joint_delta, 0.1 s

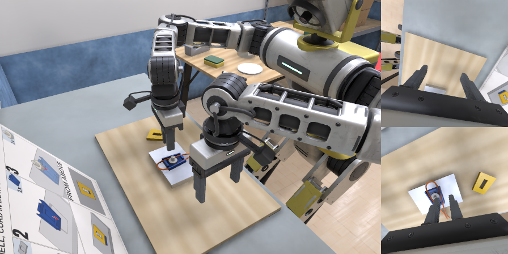R joints 100 18 -93 85 -81 91 -109, 466 -35 75, 0 0 -100, -6 -100 0, 22. L joints 114 43 -103 99 108 -90 154, 447 186 118, 0 0 -100, 99 15 0, 80. Torso joints 276. Base. Camera 667 510 555, -35 -72 -60, -90 44 -1

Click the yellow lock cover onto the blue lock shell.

R512587485561505494622500 L499501499501499502500500 T501 B500500500
